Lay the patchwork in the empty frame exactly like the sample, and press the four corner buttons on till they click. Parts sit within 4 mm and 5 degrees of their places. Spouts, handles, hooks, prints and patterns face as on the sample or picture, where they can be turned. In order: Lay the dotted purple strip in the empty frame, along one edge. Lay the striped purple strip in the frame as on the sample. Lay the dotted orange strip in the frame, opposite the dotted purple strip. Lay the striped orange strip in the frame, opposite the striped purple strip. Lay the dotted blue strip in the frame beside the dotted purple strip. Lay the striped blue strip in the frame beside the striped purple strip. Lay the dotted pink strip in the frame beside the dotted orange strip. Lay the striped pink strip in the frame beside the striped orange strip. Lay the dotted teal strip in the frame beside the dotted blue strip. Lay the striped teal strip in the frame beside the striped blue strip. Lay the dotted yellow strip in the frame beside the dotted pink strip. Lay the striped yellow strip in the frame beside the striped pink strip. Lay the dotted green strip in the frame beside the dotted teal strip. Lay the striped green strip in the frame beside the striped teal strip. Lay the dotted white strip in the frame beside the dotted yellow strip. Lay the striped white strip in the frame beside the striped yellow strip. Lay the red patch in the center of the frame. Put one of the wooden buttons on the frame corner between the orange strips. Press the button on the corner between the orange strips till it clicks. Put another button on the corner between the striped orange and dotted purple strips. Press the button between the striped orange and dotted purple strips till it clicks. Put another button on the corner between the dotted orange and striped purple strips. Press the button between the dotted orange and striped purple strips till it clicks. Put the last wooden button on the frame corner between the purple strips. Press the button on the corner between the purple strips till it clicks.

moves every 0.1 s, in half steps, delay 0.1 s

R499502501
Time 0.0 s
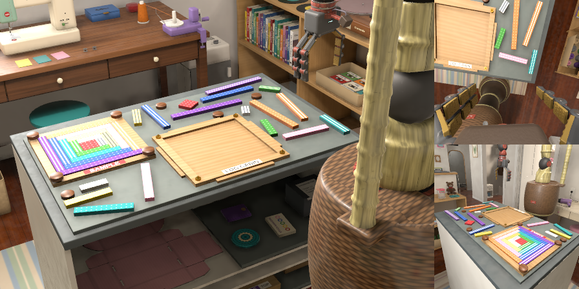C530 R560669636500600500576500565132e575532563

B503499500
B509498500
B518496500
B527495500
B534493500
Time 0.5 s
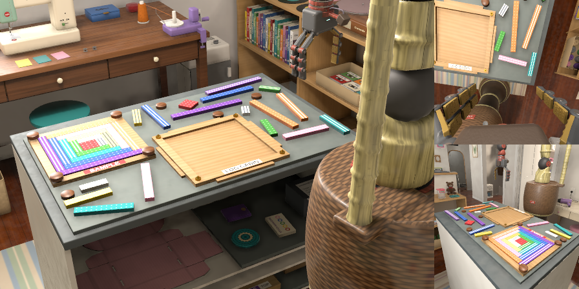C530 R558669640500600500576500565132e573532566

B538492500
B539492500
B536493500
B531494500
B525495501
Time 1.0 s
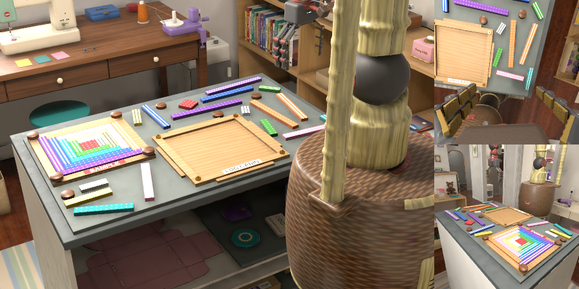C530 R548670658500600500576500565132e564532583

B516496501
hold
R504500493
hold
hold
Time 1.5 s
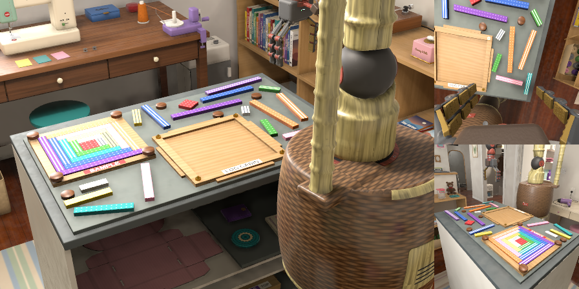C530 R546669662500600500576500565132e562532587

hold
hold
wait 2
R499504501
R499510501e501506496
R499524501e501518496
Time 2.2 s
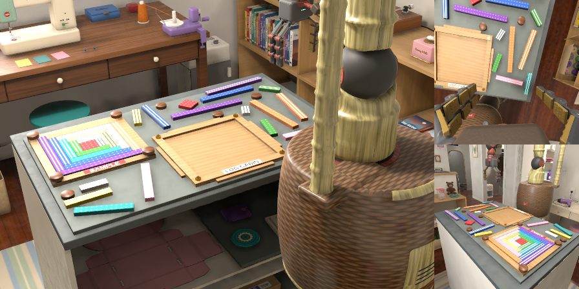C530 R546670662500600500576500565132e561532588

R499538501e501532496
R499548501e501540499
R499554501e500544500
R497554500e500544500
R497548500e500542497
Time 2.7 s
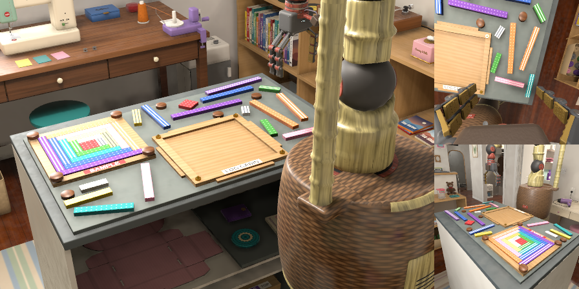C530 R546679662500600500576500565132e561540588

R497544503e501540496
R497544503e501540496
R499544501e501540496
R499540501e502538493
R499544501e501540496
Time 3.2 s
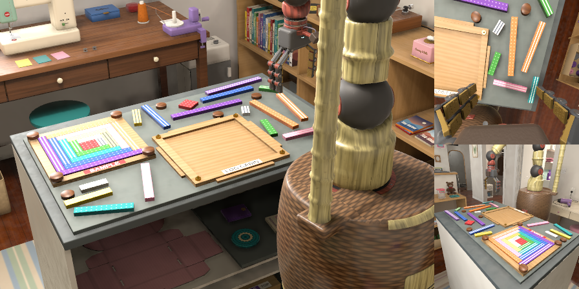C530 R546691662500600500576500565132e561551589

R499544501e501540496
R499544501e501540496
R499542501e501540496
R499542501e501540496
R499536501e503536492
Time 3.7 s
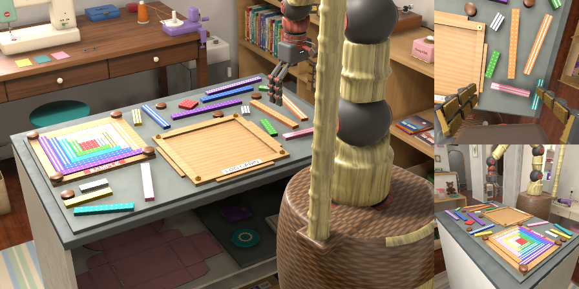C530 R546701662500600500576500565132e561562589

R499524501e503528489
hold
hold
hold
hold
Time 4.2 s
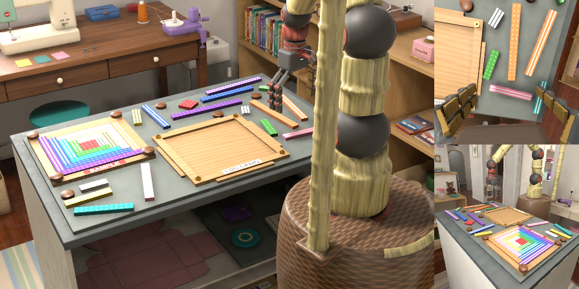C530 R546706662500600500576500565132e562568587

hold
R486504508500490500460
R473506518500478500460
R457508530500468500460
R447508537500464500500
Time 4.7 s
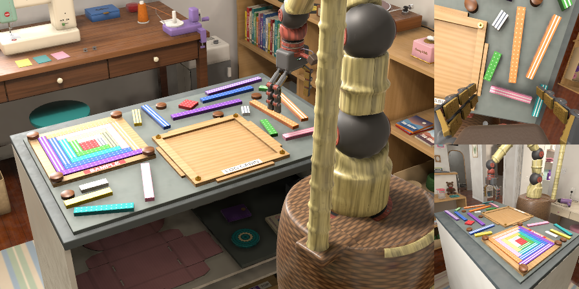C530 R544706664500600500571500570132e560569589

R437510541500462500460
R434510544500462500460
R433508545500462500460
R433508545501462501460
R433508545501462501460
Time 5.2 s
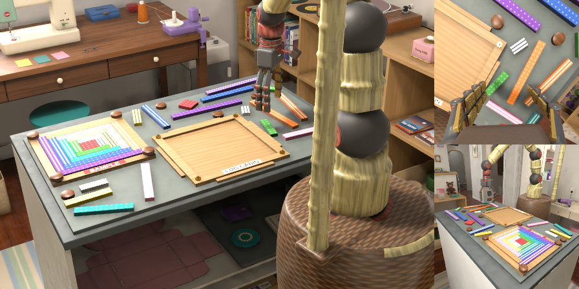C530 R528708674501600499544501590093e553574599

R433510545501462501460
R433510545501462501460
R433510545500462500500
R433510545500462500500
R434510547501462501500
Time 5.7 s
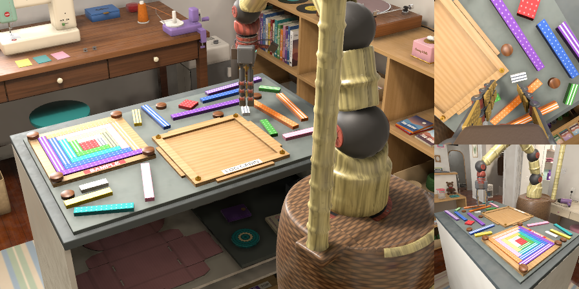C530 R511709686501600499510501599047e544581609

R434510547501462501500
R434510544501462501500
R436510543501462501500
R443508538501464501500
R454516533500468500500
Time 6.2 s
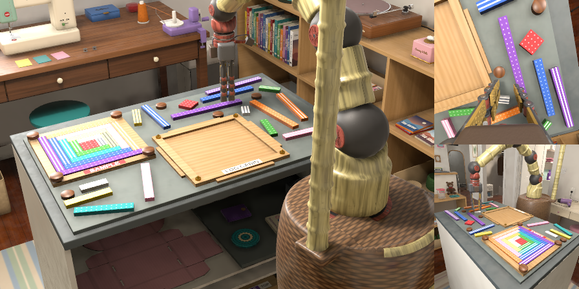C530 R494711697501600500476501597035e534591618

R466524525500472500500
R478528515501482501500
R490526507501492501500
R497518503
R499510501
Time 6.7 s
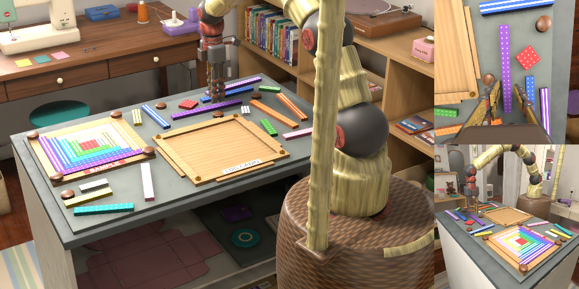C530 R486715703501600500456501590035e530598623

R499504501
hold
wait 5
R499506501
hold
R499506501
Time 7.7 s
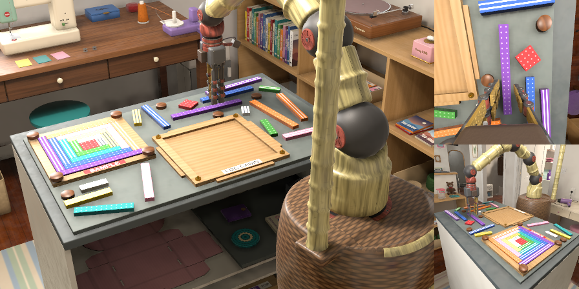C530 R486716703500600500456500590035e529598623

hold
hold
R500514500
R500524500
R500528500
R499522501
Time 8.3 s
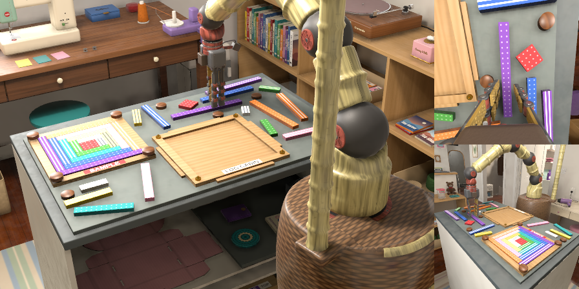C530 R486719703500600500456500590035e529599623

R499518501
R499516501
hold
hold
hold
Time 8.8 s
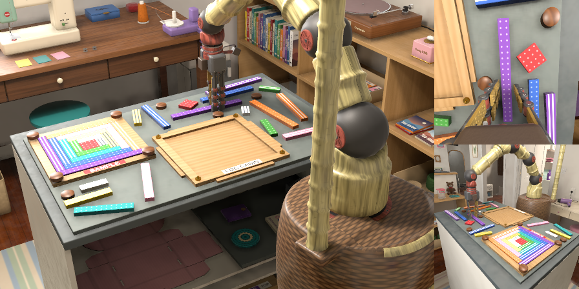C530 R486723703500600500456500590035e529601625

hold
R499504501500500500484
hold
hold
hold
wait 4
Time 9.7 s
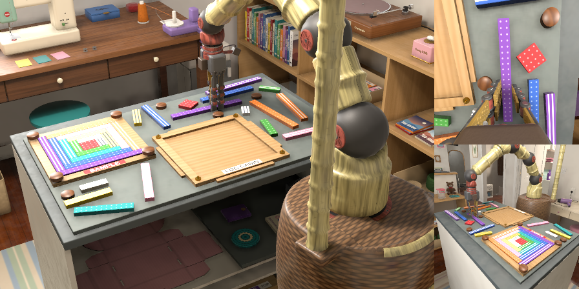C530 R486723703500600500456500590024e529601625

R500500500499500499493
R500482497499500499504
R502462490
R506452472
R512458452499498501500
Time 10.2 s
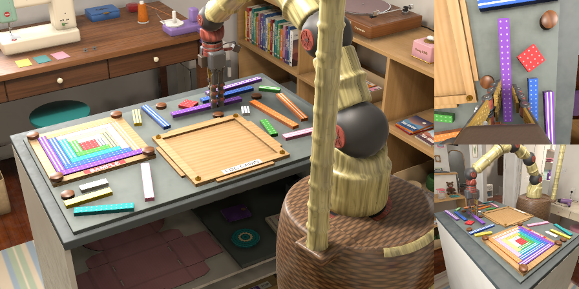C530 R487718702501600500456501590024e529599623

R517468431
R520478414497498500500
R523490403496498499500
R525498399
R526504397494498500500
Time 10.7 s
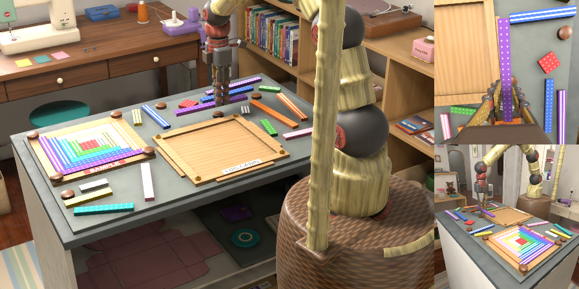C530 R491710683500600499455501589024e535585609

R526504397
R525502399
R525504399497498500500
R526502400494498500500
R527504399
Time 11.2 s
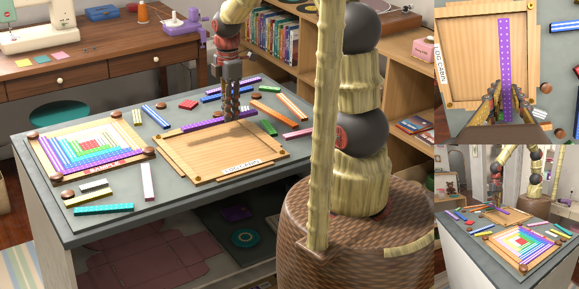C530 R498710656500600498454502589024e541574592

R525502399
R525504399497498500500
R523502406
R523504414494498500500
R517514431
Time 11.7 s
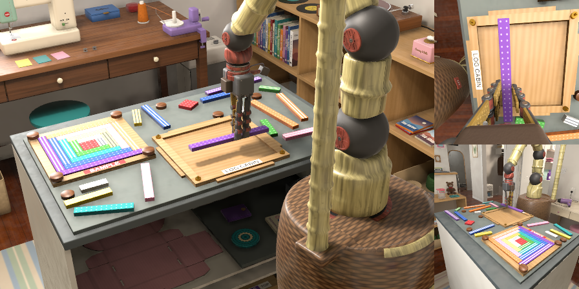C530 R505710629499600496453503588024e549567575

R512526449
R508530470496498499500
R504526487493498498500
R500516497
R499508501
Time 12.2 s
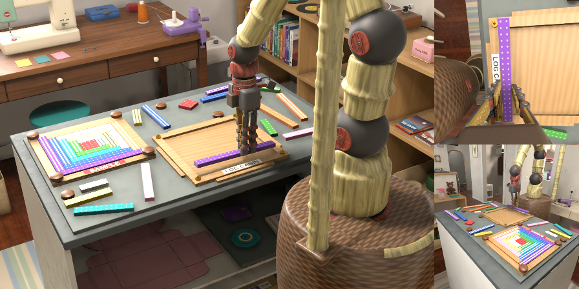C530 R509715617500600492452507587024e550567572

hold
hold
hold
R500502503
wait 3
R501514504494502494500
R503522506490502493500
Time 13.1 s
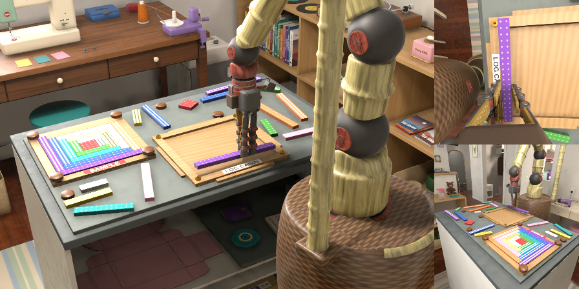C530 R509716617501600491452508587024e550567573

R504524507492500494500
R506516506
R503512503501500499500
R500510503503500497500
R500510497503500494500
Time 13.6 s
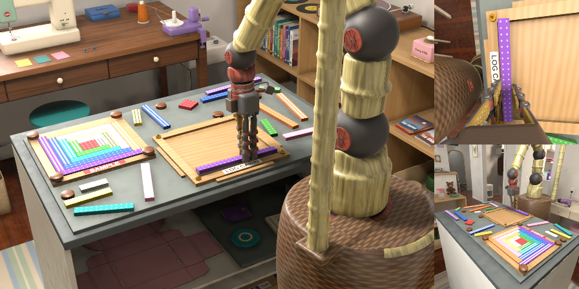C530 R510720618505599487453513587024e546570578

R501508496
R500506497
hold
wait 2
R500504500500500500511
hold
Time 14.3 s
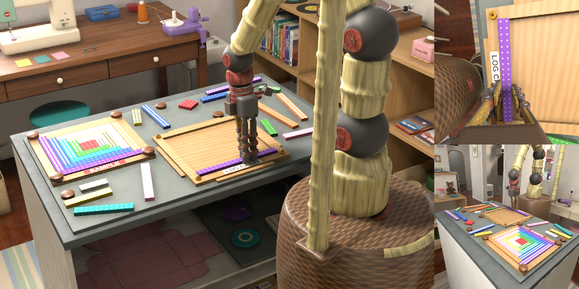C530 R510721617507599489453513587024e545570578

hold
hold
R500502503
hold
R500490506
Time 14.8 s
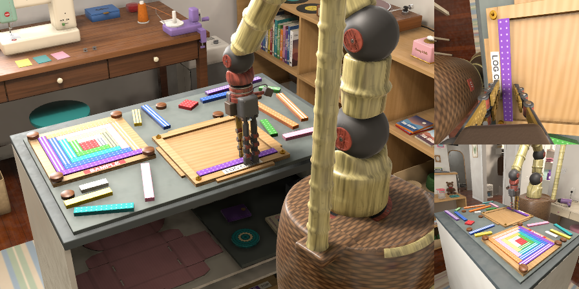C530 R510721617507599489453513587035e545570578

R500472508
R498458524
R498458544
R497472569500500500500
R497488589503498500500
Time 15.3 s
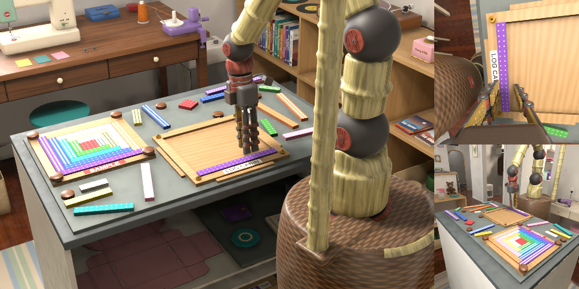C530 R510713621507599489453513587035e548568576

R498500605503498500500
R496504612504498501500
R496504617
R498504616504498501500
R498504616
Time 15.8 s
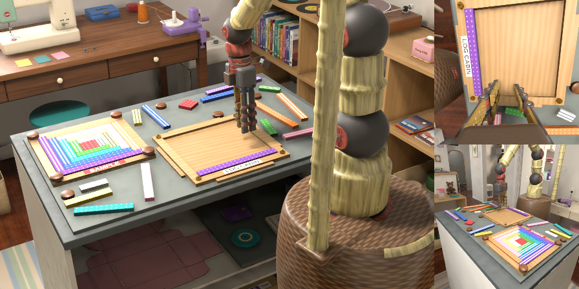C530 R509711647506599490451511587035e544572590

R496504615504498501500
R495504616
R496504615504498501500
R495502616506498503500
R496504615
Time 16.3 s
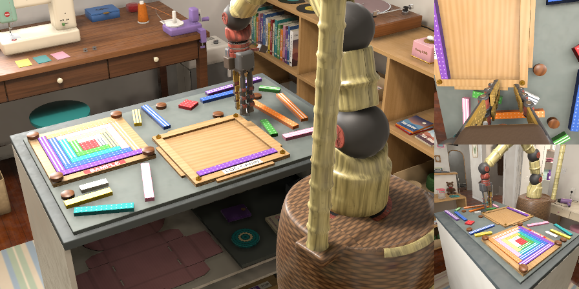C530 R508711677504600492450509586035e541582607

R496504615506500500500
R496504615506500500500
R495502616506498503500
R495504616
R495504616504498501500
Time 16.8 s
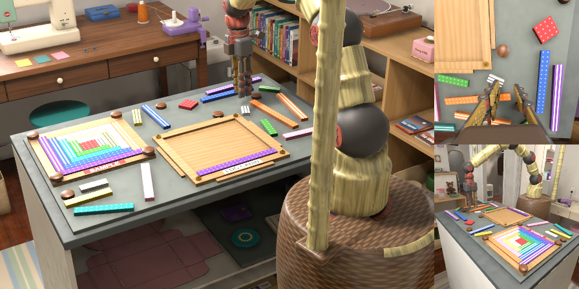C530 R508711710502600495449505586035e539599628

R496504615504498501500
R495506610506498503500
R495512605
R495520590504500501500
R494530569504498501500
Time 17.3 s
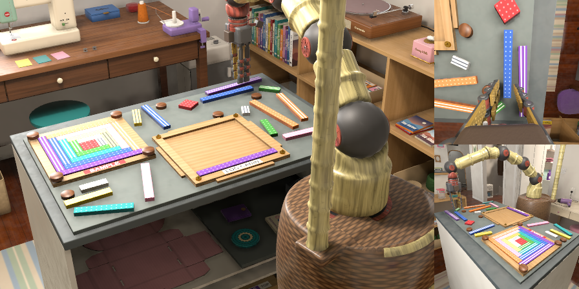C530 R507712735501600497448503585035e538617642

R495532547
R495530527504500501500
R497522511
hold
R497504500
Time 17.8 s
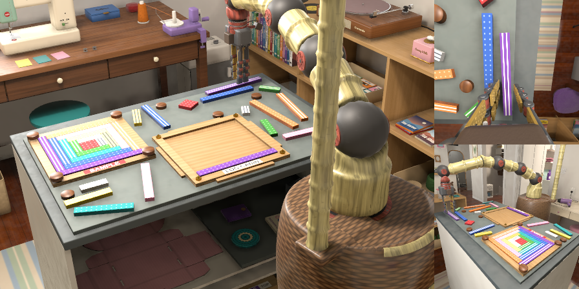C530 R507718747500600499447501585035e538633650

hold
hold
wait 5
R499500499
hold
hold
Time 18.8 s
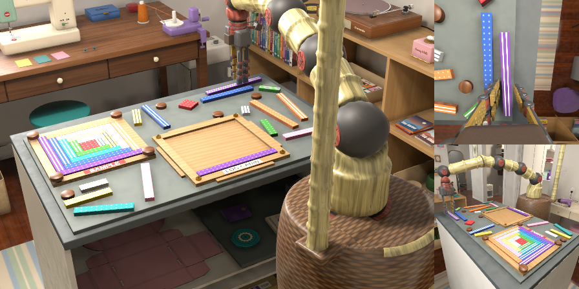C530 R507718746500600499447500585035e538632649

hold
R497510500
R497516497
R497520497
R499516499
R499514501
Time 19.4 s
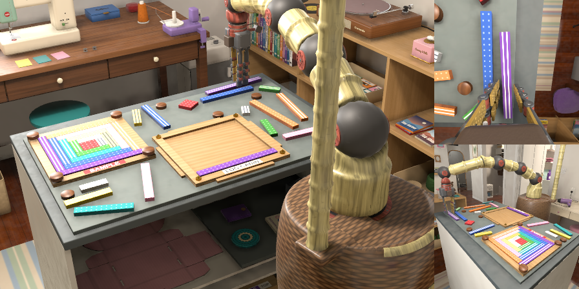C530 R507721746500600499447501585035e538633649

hold
hold
R499500499
R499502499500500500484
R499502499
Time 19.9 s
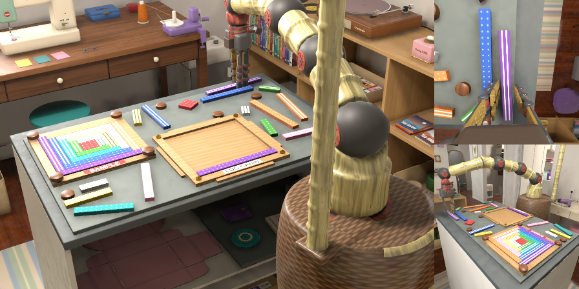C530 R507722746500600499447501585035e538634650

hold
hold
hold
hold
hold
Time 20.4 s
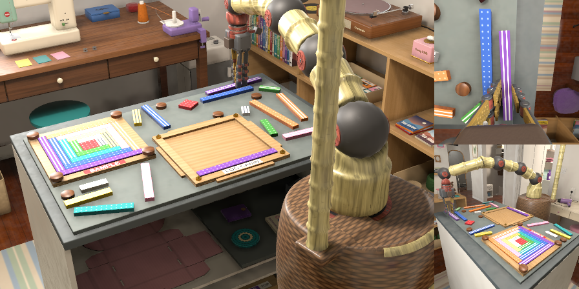C530 R507722746500600499447501585024e538634650

R497502500500500500493
R499498499500500500504
R497480494500502500500
R495460489500506500500
R488452470500514500500
R481460449499522499500
